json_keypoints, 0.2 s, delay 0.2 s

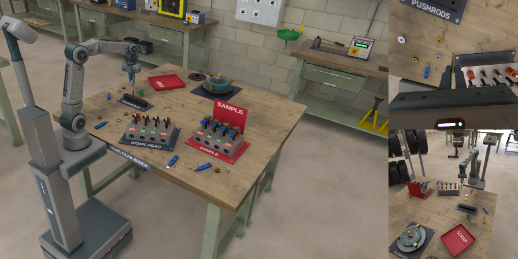R 502 -49 1246, -1 -1 -100, 40 -92 0, 7. Base. Camera -781 -1297 2050, 72 42 -55, 54 -84 6
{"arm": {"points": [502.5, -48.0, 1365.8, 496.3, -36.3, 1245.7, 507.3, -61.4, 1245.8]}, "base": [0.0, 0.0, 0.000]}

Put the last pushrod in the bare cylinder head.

{"arm": {"points": [444.9, -127.9, 1378.7, 439.7, -118.6, 1258.7, 447.9, -137.2, 1258.7]}}
